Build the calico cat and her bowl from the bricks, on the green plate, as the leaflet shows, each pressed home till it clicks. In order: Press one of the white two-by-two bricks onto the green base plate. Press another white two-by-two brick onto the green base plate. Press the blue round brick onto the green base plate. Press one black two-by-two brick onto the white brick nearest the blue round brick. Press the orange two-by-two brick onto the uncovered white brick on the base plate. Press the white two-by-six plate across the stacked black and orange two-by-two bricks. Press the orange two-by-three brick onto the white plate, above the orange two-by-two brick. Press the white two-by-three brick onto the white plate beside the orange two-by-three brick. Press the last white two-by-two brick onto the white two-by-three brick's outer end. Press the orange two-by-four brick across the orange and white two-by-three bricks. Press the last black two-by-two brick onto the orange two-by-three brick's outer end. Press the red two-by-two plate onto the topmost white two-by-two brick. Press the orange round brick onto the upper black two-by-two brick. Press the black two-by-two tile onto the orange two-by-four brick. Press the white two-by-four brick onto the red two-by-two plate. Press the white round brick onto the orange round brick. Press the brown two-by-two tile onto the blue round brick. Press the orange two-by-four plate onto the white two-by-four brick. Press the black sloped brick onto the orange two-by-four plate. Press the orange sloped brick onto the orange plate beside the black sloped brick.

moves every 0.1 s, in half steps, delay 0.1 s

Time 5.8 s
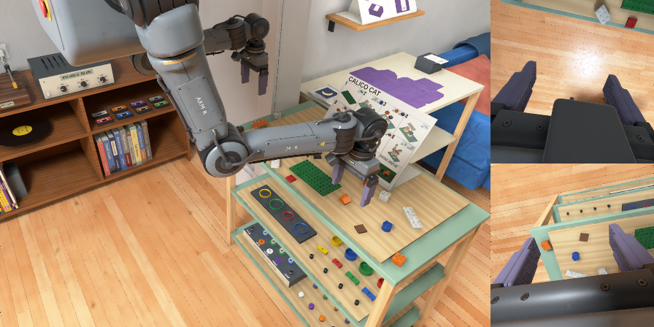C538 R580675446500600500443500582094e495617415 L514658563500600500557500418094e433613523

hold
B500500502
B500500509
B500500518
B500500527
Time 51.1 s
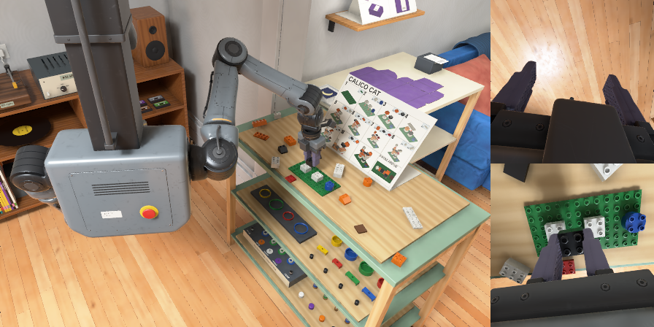C538 R573722536516598510562498421030e496620539 L369788576500600500599500513094e367742486

R515520483
R506512496
hold
hold
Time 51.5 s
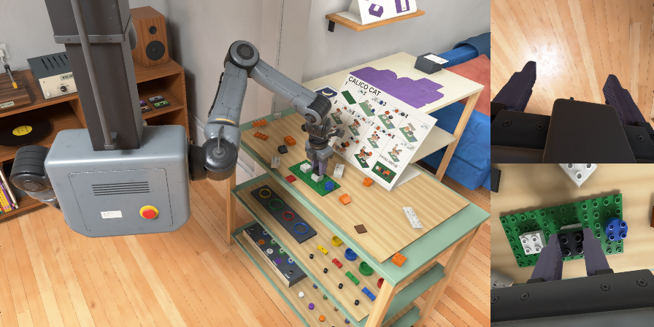C538 R578726531516598511559500419030e503622539 L369787576500600500599500513094e367742486

hold
R498506500
R498512500
R498512500
R498508500
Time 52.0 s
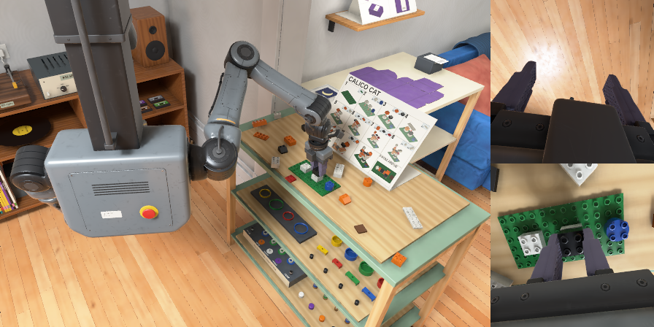C538 R578727531516598511559500419030e503623539 L369787576500600500599500513094e367742486

R498508498
R498512498
R496516498500500500500
R496516498
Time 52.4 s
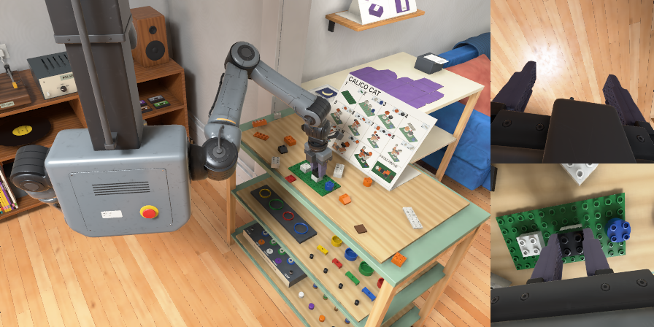C538 R578728531517598512559500419030e503623540 L369787576500600500599500513094e367742486

R496516496
hold
hold
hold
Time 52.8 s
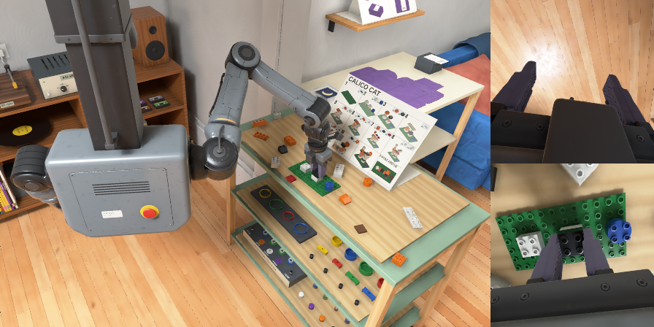C538 R578728531517598512559500419030e504623540 L369788576500600500599500513094e367742486

R498508498498500500514
R498502500
R498500500
hold
hold
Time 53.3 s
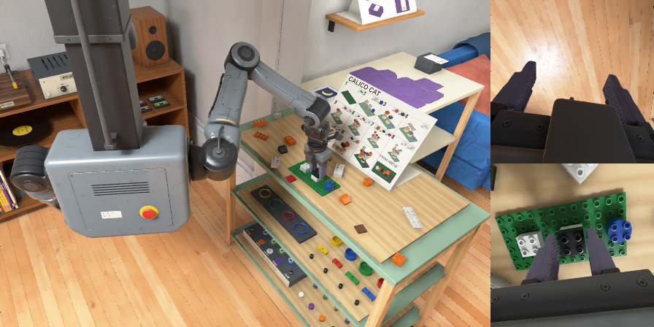C538 R577728531517598512559500419044e503623540 L369788576500600500599500513094e367742486

R502498500
hold
hold
hold
R504482494
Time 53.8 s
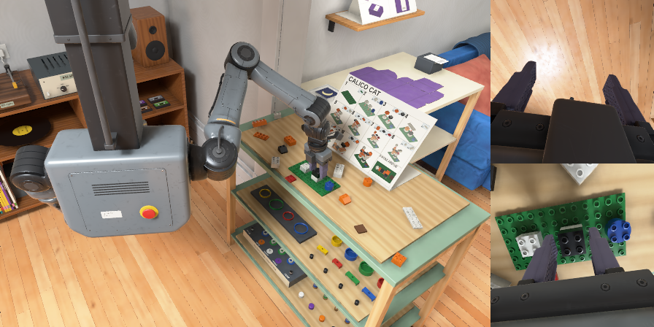C538 R578728531517598512559500419044e503623540 L369787576500600500599500513094e367742486

R509462483e503472484
R525456456498498502500
R541458427496496504500
R552468406496496506500
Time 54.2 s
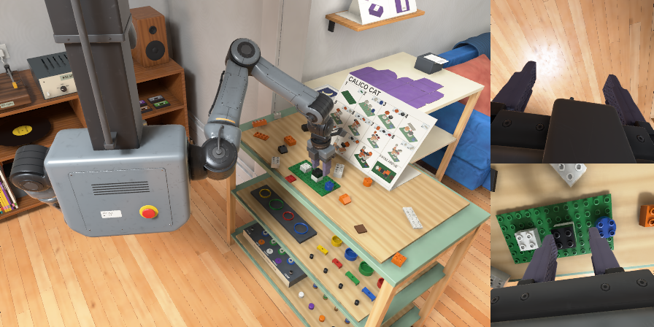C538 R580722526516598511559499419044e505619537 L368787576500600500599500513094e367742486

R557478394496496506500
R559486392496494506500
R557490392496494504500
R559494392496496504500
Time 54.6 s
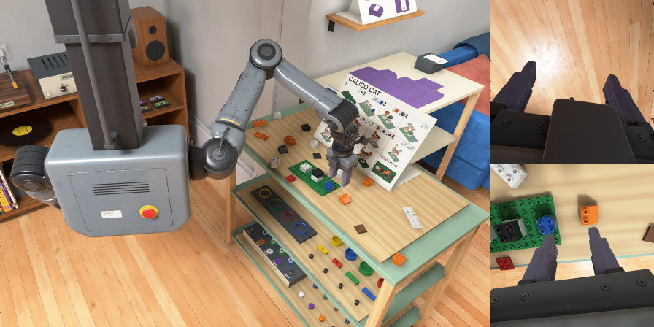C538 R593716504511599509562500422044e524617528 L369787576500600500599500513094e367742486

R559498392494496506500e586510436
R559502390494494506500
R559506390496494504500
R559508392496494504500
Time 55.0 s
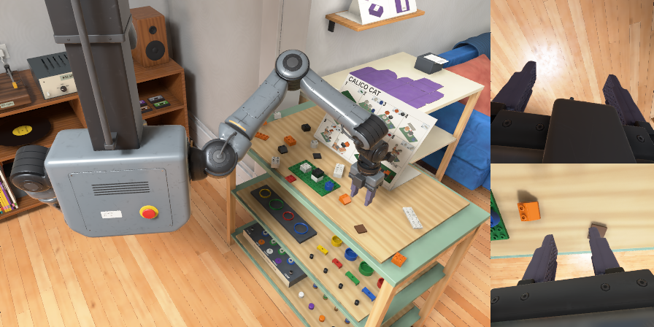C538 R606715480506600506566500425044e543620515 L369787576500600500599500513094e367742486

R559512392494494504500
R559516392494496504500
R557522396496496502500
R548528413496496502500
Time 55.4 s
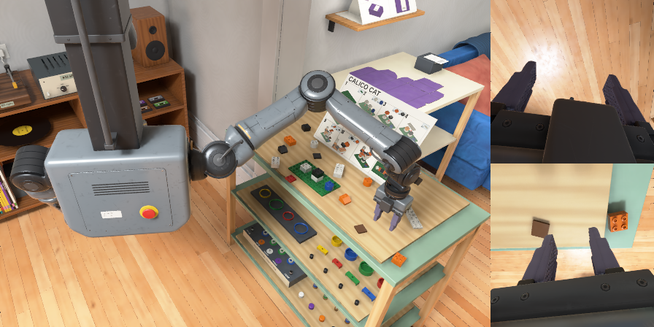C538 R619718455502600502569500427044e560628496 L369787576500600500599500513094e367742486

R537530431496496502500
R523528458
R511526481
R506514494500500500500
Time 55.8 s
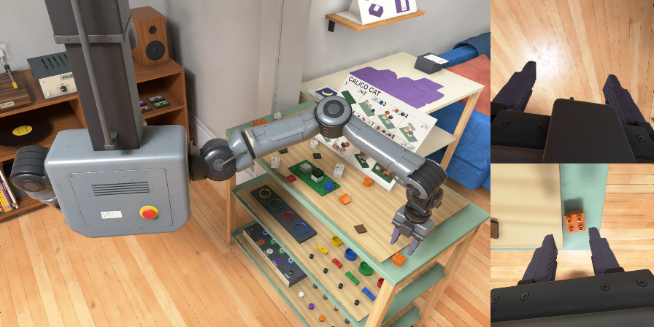C538 R628724440500600500571500429044e568637481 L369788576500600500599500513094e367742486

hold
hold
R500500500
R498500500498498500500
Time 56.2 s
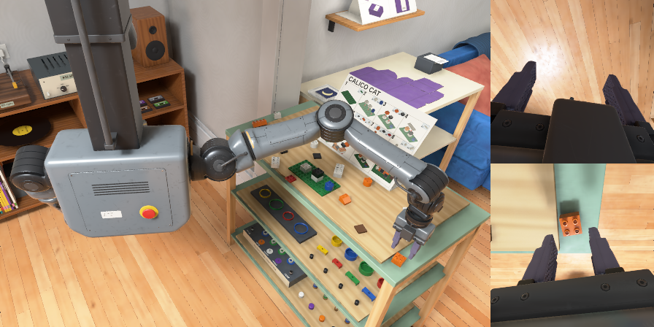C538 R628726439500600500571500429044e569639480 L369787576500600500599500513094e367742486

R500498500498490500500
R500494500498480502500
R500494500496468502500
R502496500496456502500
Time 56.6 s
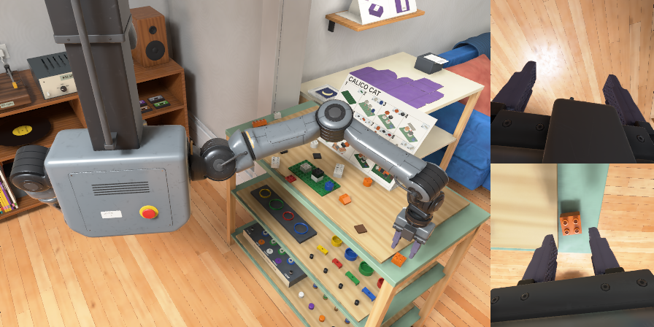C538 R628725439499600499576500435044e569639481 L369787576500600500599500513094e367742486

R502498500494448504500
R500500500494446504500
R500500502494444502500e495496518
R502500502492444501500
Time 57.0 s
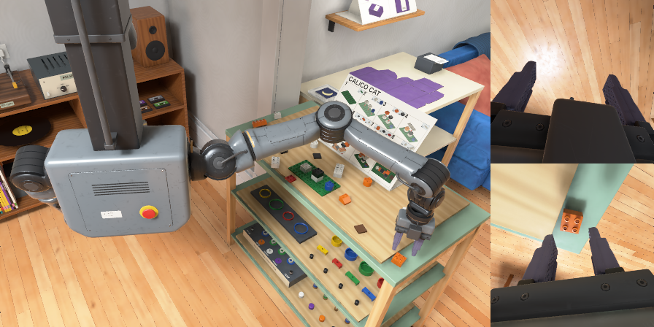C538 R628725439498600494595500468044e569642483 L369787576500600500599500513094e367742486

R502500502492444501500e492496527
R500502500494444500500
R500502500494444498500
R502504500492442499500
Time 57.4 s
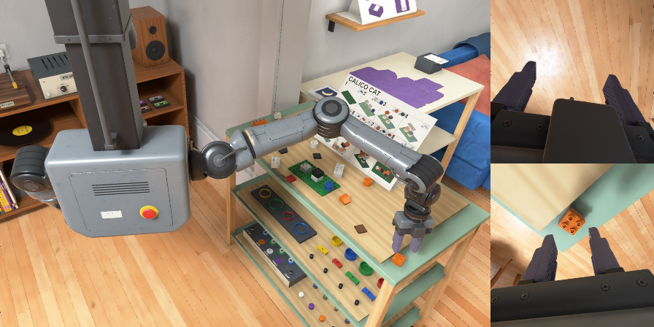C538 R629725439501599489599500511044e568641488 L369788576500600500599500513094e367742486

R500506502492442499500
R500506502494446496500
R502506500496452496500
R502508500496462498500
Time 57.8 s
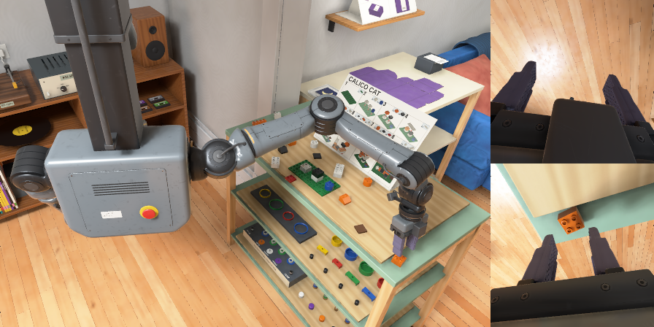C538 R629726439509599485585500552044e566643495 L369787576500600500599500513094e367742486

R500510500498474498500
R500508500498482498500
R500506500
hold
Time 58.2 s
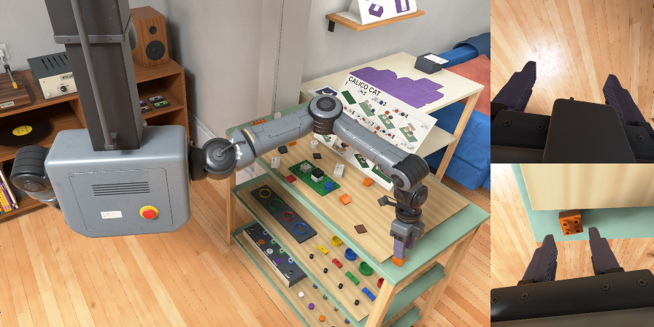C538 R629728439514598486571500570044e566644498 L369787576500600500599500513094e367742486

R500500500
hold
R500502500
R500514500
R500526500
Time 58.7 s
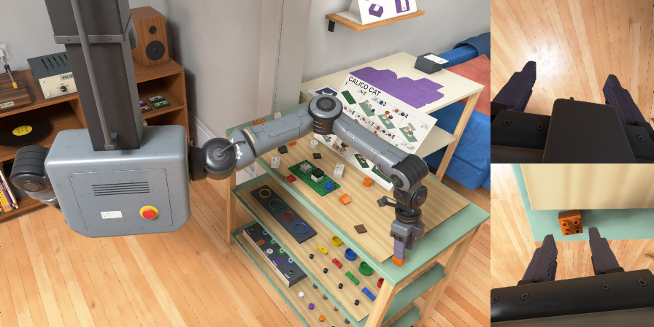C538 R629728439514598486571500571044e566644498 L369787576500600500599500513094e367742486

R500532500
R500532500
R500526500
R500520502
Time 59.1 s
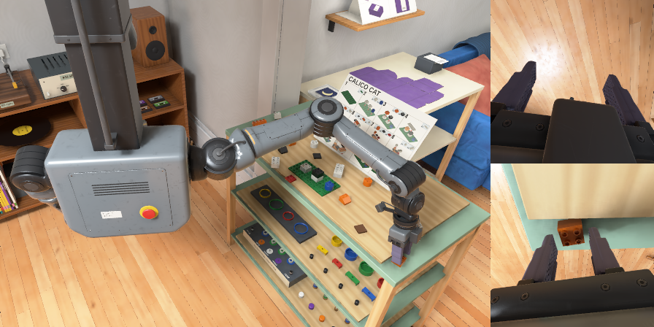C538 R629735439514598486571500570044e566646497 L369787576500600500599500513094e367742486

R500510500
hold
hold
R500500500500500500475
hold
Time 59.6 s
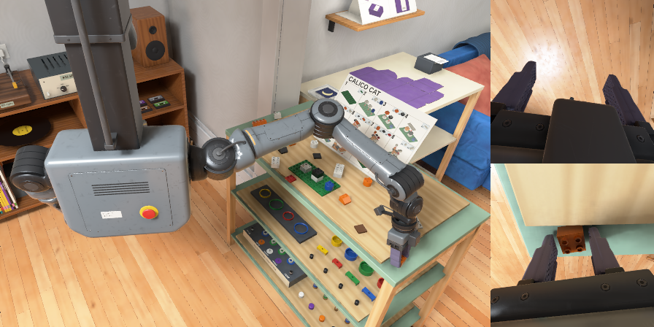C538 R629738439514598486571500571044e567647497 L369787576500600500599500513094e367742486

hold
hold
hold
hold
hold
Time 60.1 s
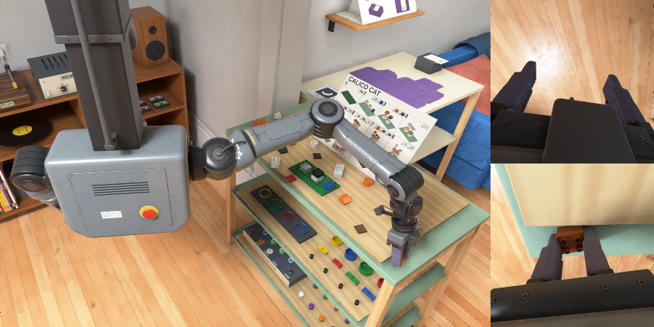C538 R629738439514598486571500571030e567647497 L369787576500600500599500513094e367742486

hold
R498482504
R493462513
R480448535500502500500
R468442558e462456555
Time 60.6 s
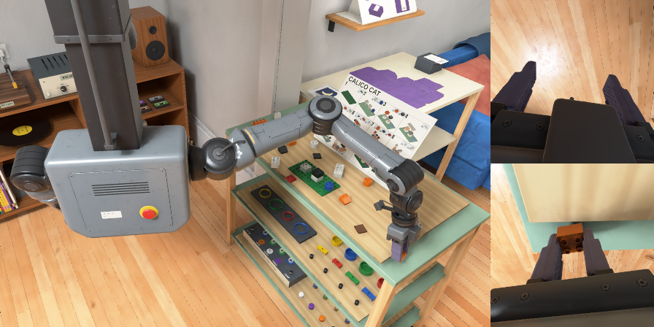C538 R628732441514598486571500570030e565645499 L369788576500600500599500513094e367742486

R455448579500504500500
R448458590
R444468594500504502500
R443474598500506502500
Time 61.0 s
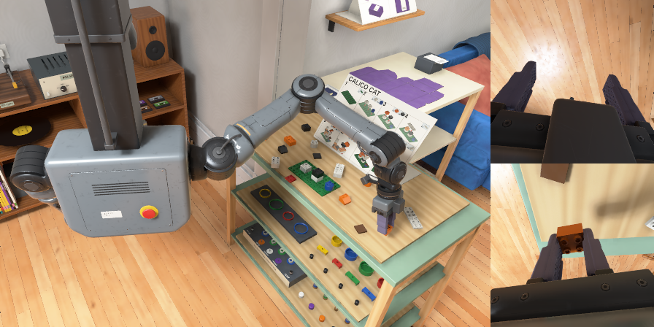C538 R618721459515598486573499569030e554636514 L369787576500600500599500513094e367742486

R443478598
R443482600500504502500
R443486600500504502500
R441490600500504500500e413484548
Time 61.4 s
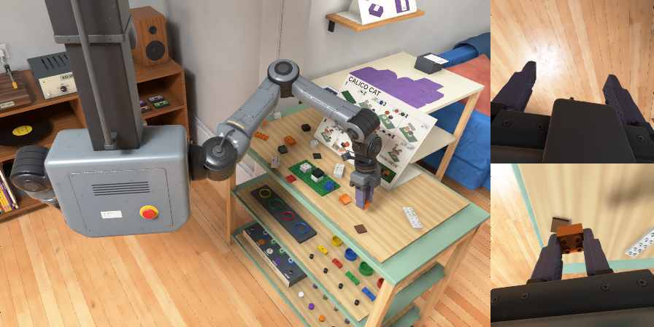C538 R605716482513598485575500566030e536632530 L369787576500600500599500513094e367742486

R441494600500506500500
R443496600
R443498600500504502500
R443500600502504500500
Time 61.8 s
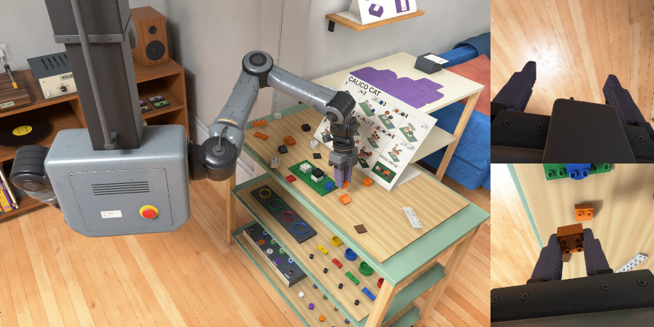C538 R591715504513598484577500564030e516630540 L369787576500600500599500513094e367742486

R443504600502504500500
R441508600500504500500e428494509
R443514600500504500500
R444520596500504500500
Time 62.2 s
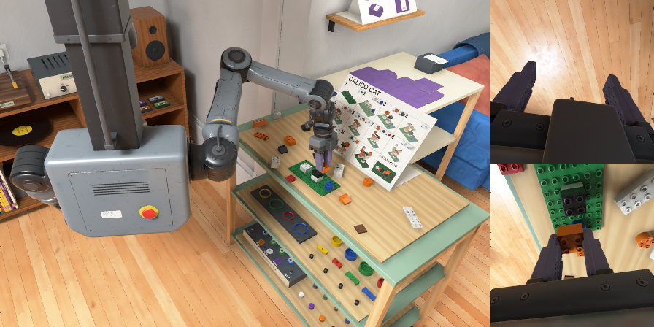C538 R578716526513598484579500561030e498629544 L369788576500600500599500513094e367742486

R453528581500504502500
R466534560
R482532533502502500500
R493526515
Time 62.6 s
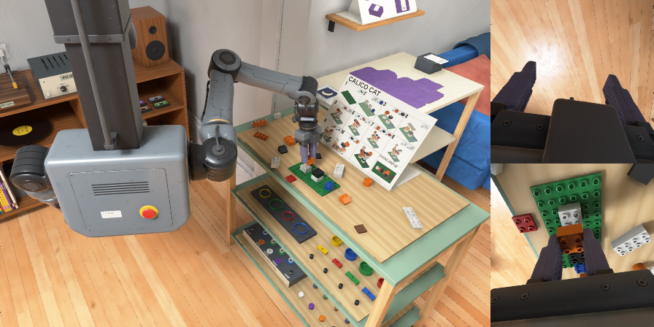C538 R569723543512598484581500559030e489632545 L369787576500600500599500513094e367742486

R498516504
hold
hold
hold
R500504500
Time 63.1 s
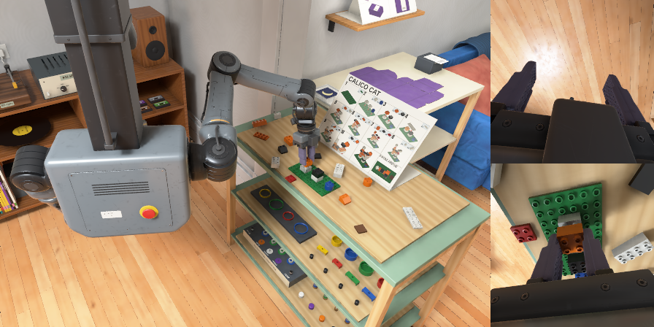C538 R568726544512598484581500558030e489634546 L369787576500600500599500513094e367742486

R500510500
R500512498
R498510498
R498508498
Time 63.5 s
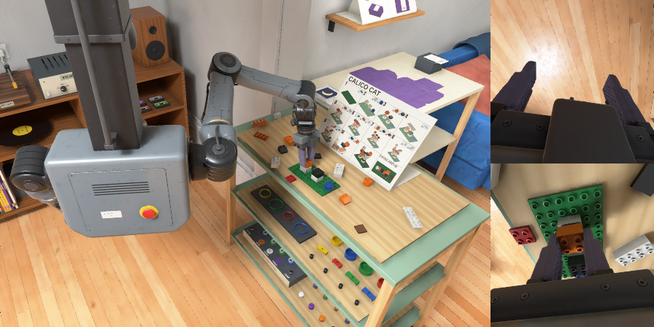C538 R568727543512598484581500558030e489635546 L369787576500600500599500513094e367742486

R496512498
R496516496
R496518496
hold
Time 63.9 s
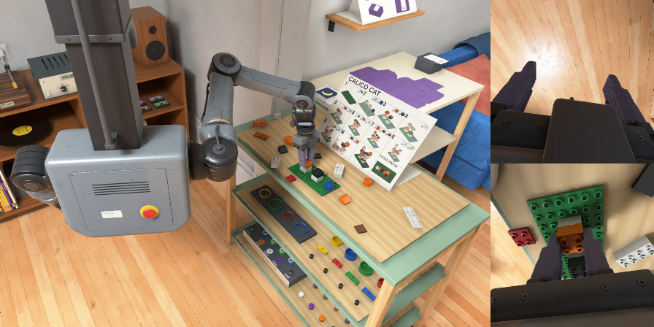C538 R568728543512598484581499558030e489635547 L369787576500600500599500513094e367742486

hold
hold
R498508498500498500514
R498502498
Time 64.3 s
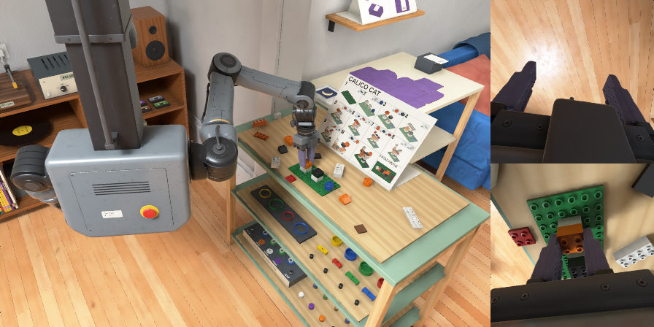C538 R568728543512598484581500558030e489635547 L369788576500600500599500513094e367742486

R500500500
hold
hold
hold
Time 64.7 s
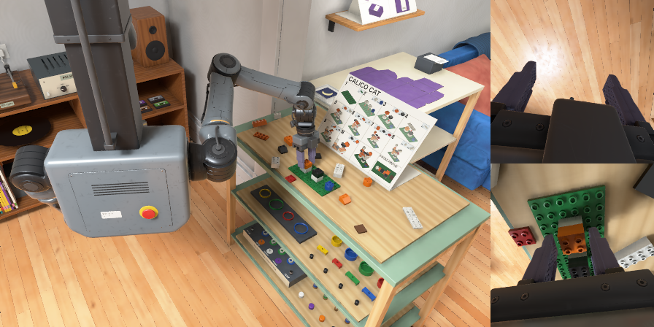C538 R568728543512598484581500559044e489635547 L369787576500600500599500513094e367742486

hold
hold
R504480496500502500500
R515460489500504500500e511472489
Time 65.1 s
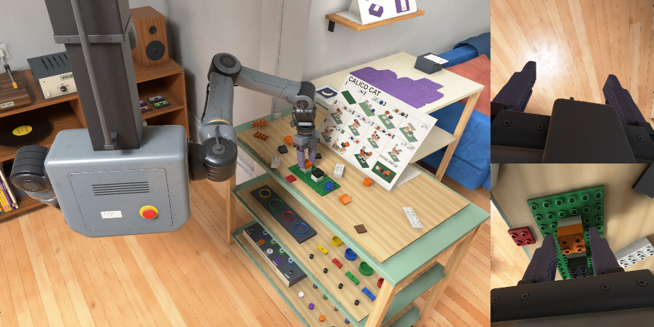C538 R568728543512598484581500559044e489635547 L369787576500600500599500513094e367742486

R540454471500508500500e537468485
R569458451500512500500
R588468436500516500500
R595476429500518500500
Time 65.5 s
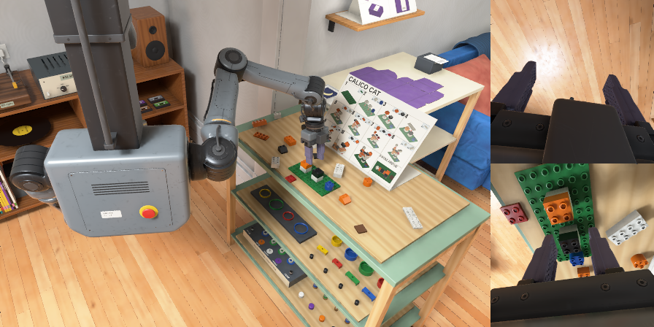C538 R577719537511598484584500554044e497630544 L368787576500600500599500513094e367742486

R597484429500518500500
R599490429500518500500
R599494427500518500500
R599496427500518500500
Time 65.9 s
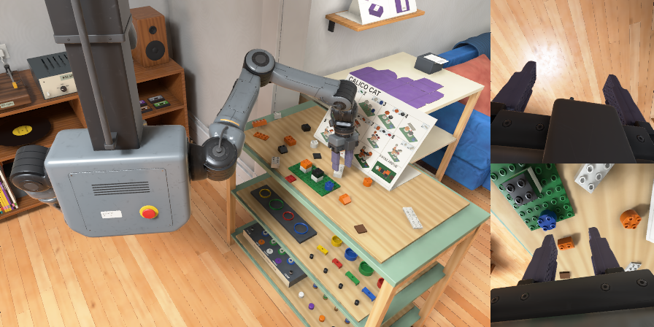C538 R599715522508598482591500542044e520628537 L369787576500600500599500513094e367742486

R601502427500518498500
R599504427500518498500e597506423
R597508427500518500500
R599512427500518498500
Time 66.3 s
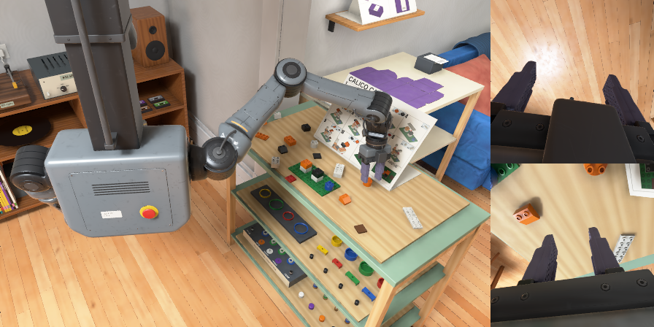C538 R621715505505598481596500529044e543629523 L369787576500600500599500513094e367742486

R599516429500518498500
R598520431500518498500
R582526440500514498500
R565530453502512498500
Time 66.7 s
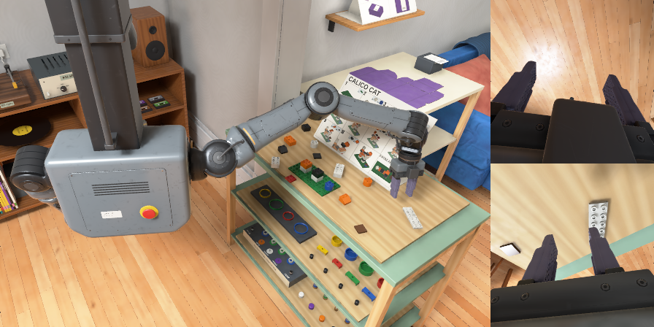C538 R643718489503598480599500515044e563637498 L369787576500600500599500513094e367742486

R540528473502508500500
R519524489
R510512497500500498500
hold
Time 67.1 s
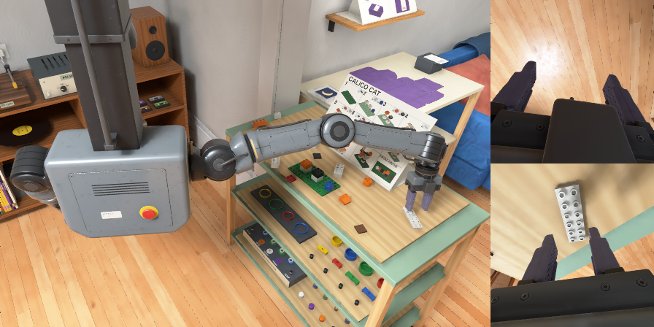C538 R653725482501598481600501509044e571649482 L369788576500600500599500513094e367742486

hold
hold
R500508500
R500520500
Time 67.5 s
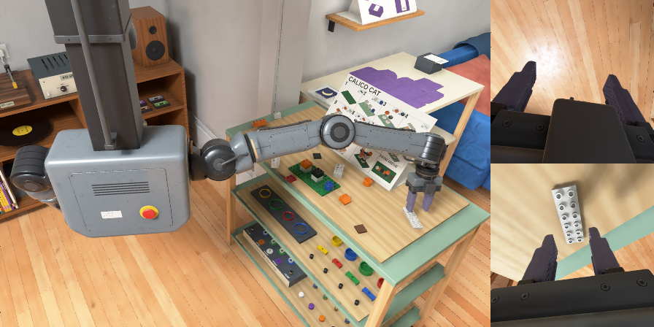C538 R653725482502598481600500508044e571649482 L369787576500600500599500513094e367742486

R500528500
R500530498
R500530500
R502526500
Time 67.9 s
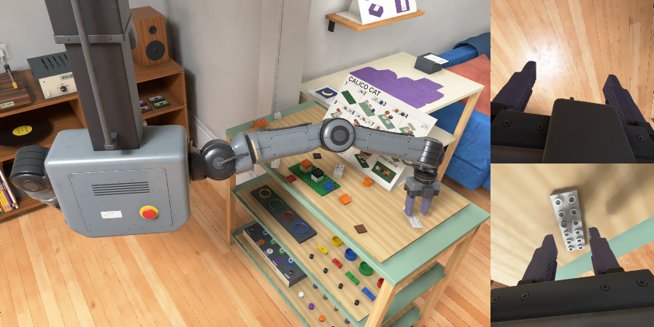C538 R653731482502598480600500508044e572652483 L369787576500600500599500513094e367742486

R502520500
R500514500
hold
hold
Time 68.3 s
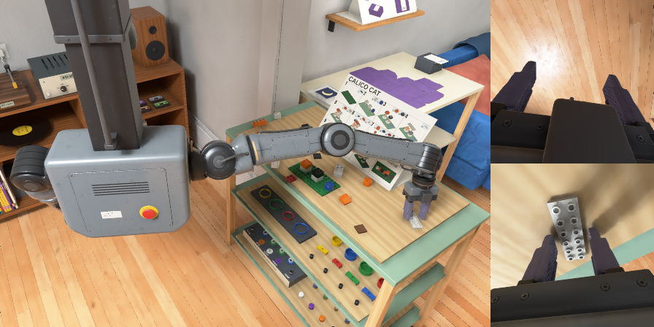C538 R653735482502598481600500508044e572656482 L369787576500600500599500513094e367742486

hold
R500500500500500500475
R500502500
hold
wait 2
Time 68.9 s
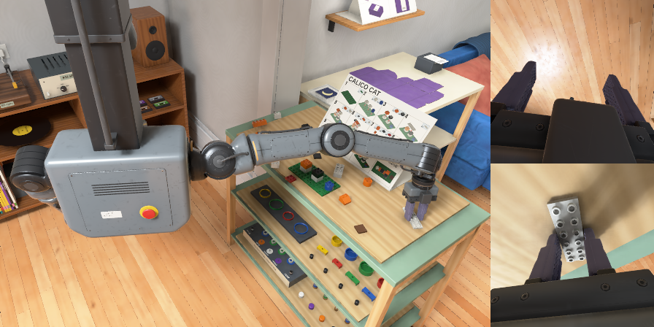C538 R653736482502598481600500508031e572656482 L369787576500600500599500513094e367742486

hold
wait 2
R496480502
R490458507500498500500
R473442522498494500500
